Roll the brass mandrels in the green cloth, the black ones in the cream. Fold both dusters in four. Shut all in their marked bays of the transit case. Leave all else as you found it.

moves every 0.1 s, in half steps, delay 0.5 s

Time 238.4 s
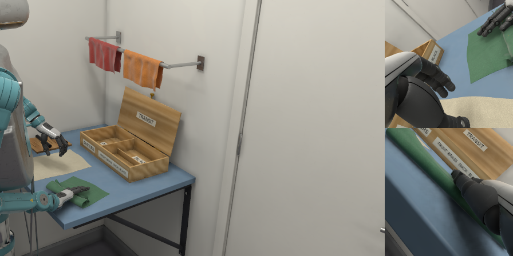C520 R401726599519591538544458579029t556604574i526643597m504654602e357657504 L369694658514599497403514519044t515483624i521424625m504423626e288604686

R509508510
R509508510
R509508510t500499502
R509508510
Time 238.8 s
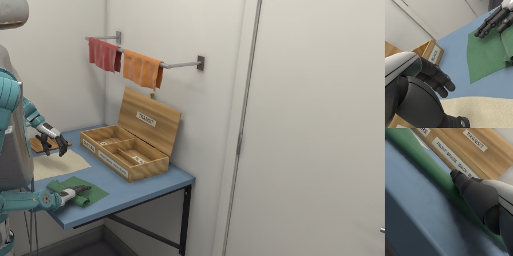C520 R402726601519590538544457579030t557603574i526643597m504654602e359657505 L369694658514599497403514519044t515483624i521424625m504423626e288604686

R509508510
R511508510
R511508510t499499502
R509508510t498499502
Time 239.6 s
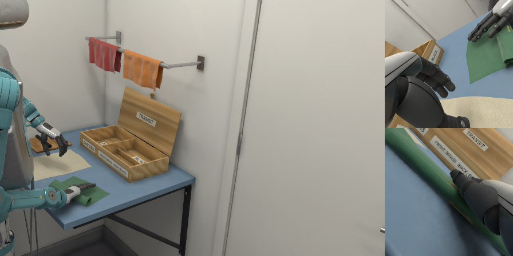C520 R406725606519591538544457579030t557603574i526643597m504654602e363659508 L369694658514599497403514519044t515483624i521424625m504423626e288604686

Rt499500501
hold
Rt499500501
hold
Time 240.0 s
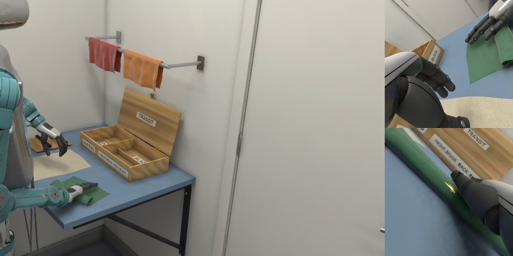C520 R407725608519591537544458579030t555603575i526643597m504654602e365659510 L369694658514599497403514519044t515483624i521424625m504423626e288604686

Rt500499500
hold
Rt499500500
R500500500500500500500t498500501
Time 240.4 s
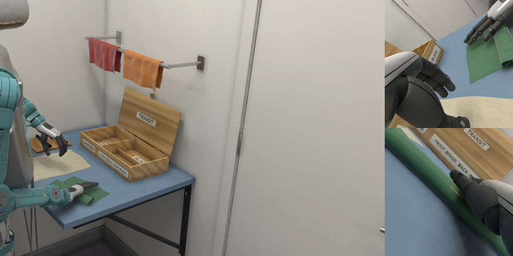C520 R407725608519591537544458579030t557603575i526643597m504654602e366659511 L369694658514599497403514518044t515483624i521424625m504423626e288604686

R497494501498500499500t498501501
R498492499497500497500t499500501
R497488497497500497500t501500500
R496488494t501500499
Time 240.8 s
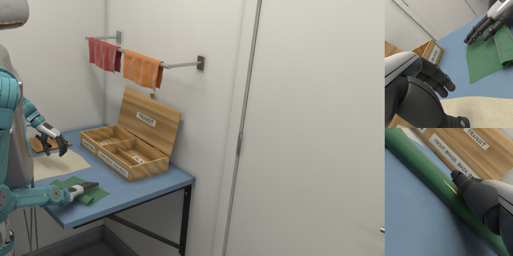C520 R408725608519591537544458579030t555603574i526643597m504654602e366659511 L369694658514599497403514519044t515483624i521424625m504423626e288604686

R492492487
R489496477
R489500477
R491502484
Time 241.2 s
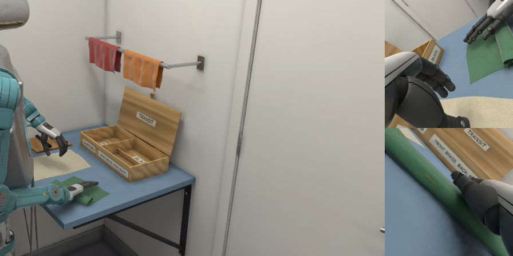C520 R407724608520591536544459580030t554604575i526643597m504654602e366659510 L369694658514599497403514518044t515483624i521424625m504423626e288604686

R493510489
R496514494
R498510499
hold
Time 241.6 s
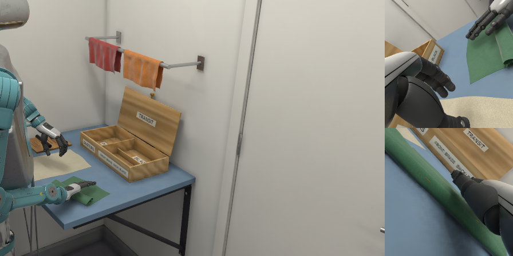C520 R405723604520591536543459580030t555604574i526643597m504654602e364659506 L369694658514599497403514519044t515483624i521424625m504423626e288604686

hold
hold
R500502500
R500504500
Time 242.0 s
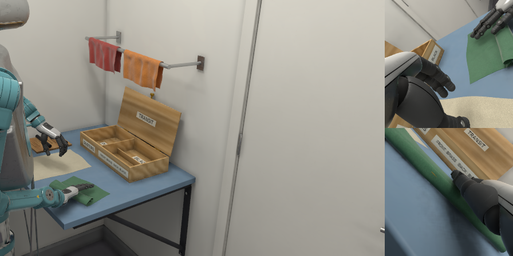C520 R404725602520591536543459580030t555604574i526643597m504654602e362658505 L369694658514599497403514518044t515483624i521424625m504423626e288604686

R500506500
R501508498
R499508497
hold
R501506498t500499502
hold
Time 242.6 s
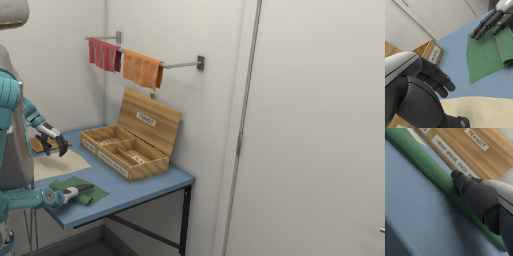C520 R404725603520591536543459580029t555604574i526643597m504654602e362658506 L369694658514599497403514519044t515483624i521424625m504423626e288604686

hold
Rt501498503
hold
hold
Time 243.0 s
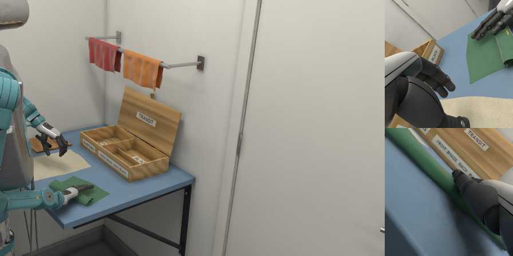C520 R404726603520591537544458580029t555605573i526643597m504654602e361658507 L369694658514599497403514519044t515483624i521424625m504423626e288604686

R502506501t501498503
R505506504
R507508509
R511508512t500498503
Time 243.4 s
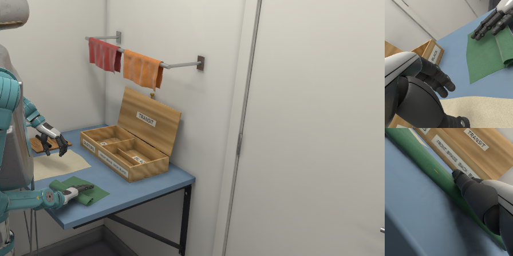C520 R404726603520591537544458580029t555605573i526643597m504654602e361658507 L369694658514599497403514518044t515483624i521424625m504423626e288604686

R512506513t500498503
R512508515
R514508515
R512508515
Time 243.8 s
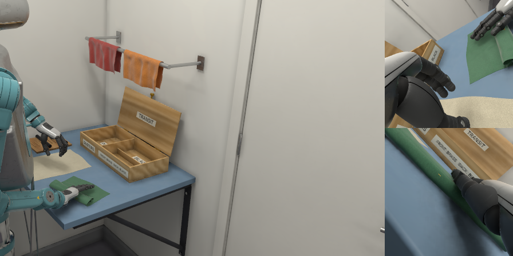C520 R405726603520591537544458580029t556604574i526643597m504654602e362658507 L369694658514599497403514519044t515483624i521424625m504423626e288604686

R512508515
R514508515
R514508515
R514508514
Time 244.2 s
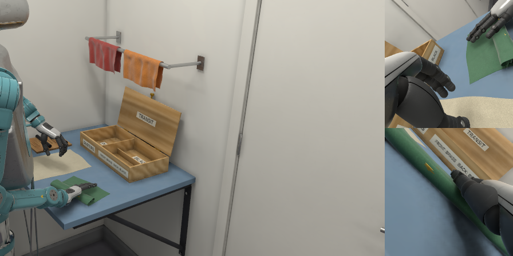C520 R407725606520591537543458580030t555604575i526643597m504654602e364659510 L369694658514599497403514519044t515483624i521424625m504423626e288604686

R512506513t500500501
R512508513
R512508513
R513508511t500500501
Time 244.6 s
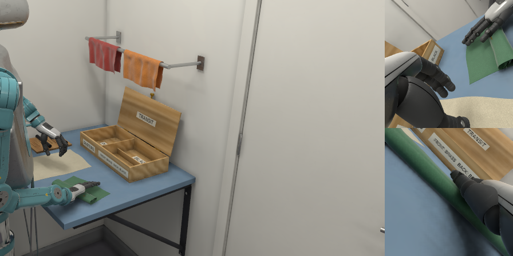C520 R409725610520591537543458580030t556603575i526643597m504654602e367659513 L369694658514599497403514519044t515483624i521424625m504423626e288604686

R510508508t499500500
R506506502498500499500
Rt500500499
Rt498501500
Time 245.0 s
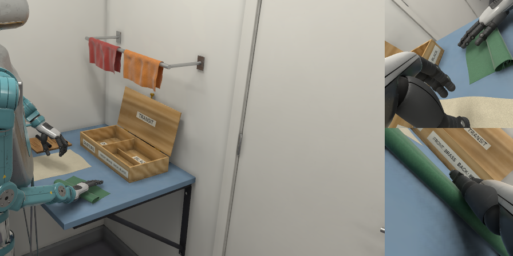C520 R412725613520591537543458580031t557603575i527643597m504654602e370660516 L369694658514599497403514519044t515483624i521424625m504423626e288604686

Rt497502500
hold
Rt499501499
R501506498
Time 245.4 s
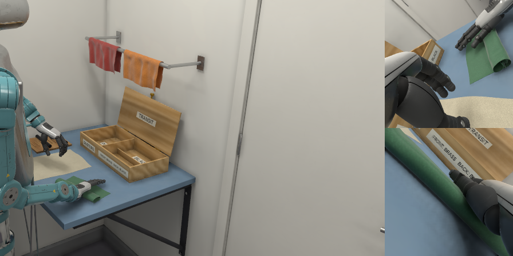C520 R414726615520591536543459580031t557603575i526643597m504654602e372660518 L369694658514599497403514518044t515483624i521424625m504423626e288604686

R500500500500500500500
R498496499t501499500
R496492499
R493488495
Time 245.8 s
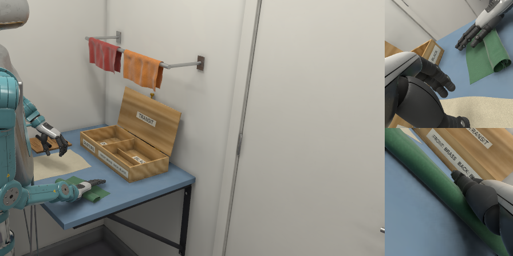C520 R414726615520591536543459580029t554604575i526643597m504654602e372660518 L369694658514599497403514519044t515483624i521424625m504423626e288604686

R490488492
R488490487
R484492479
R484496479
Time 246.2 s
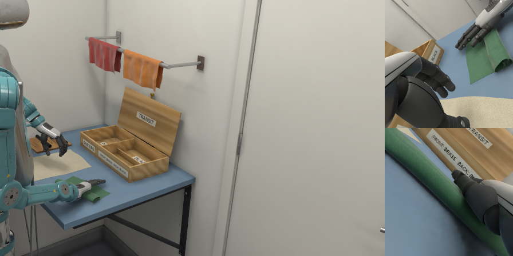C520 R414725615520591536543459580029t554605574i526643597m504654602e372660517 L369694658514599497403514518044t515483624i521424625m504423626e288604686

R487500483
R491506488
R494514494
R496512499
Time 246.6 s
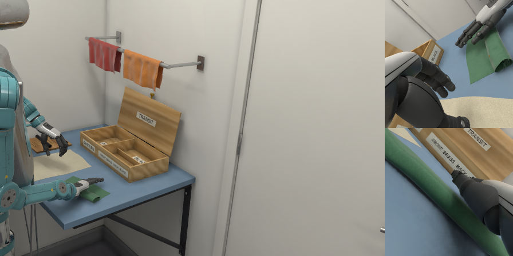C520 R412723613520591536543459580030t555604574i526643597m504654602e371660514 L369694658514599497403514519044t515483624i521424625m504423626e288604686

hold
hold
hold
R500502500
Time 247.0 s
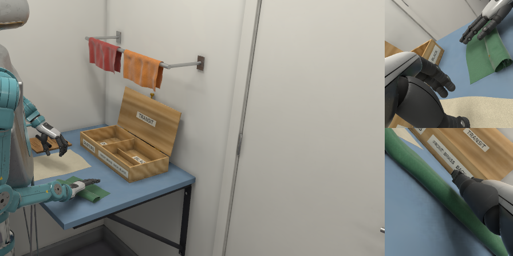C520 R409723610520591536543459580030t555604574i526643597m504654602e368659511 L369694658514599497403514519044t515483624i521424625m504423626e288604686

R500504500
R500506500
R501506498
R501506498
R501508498
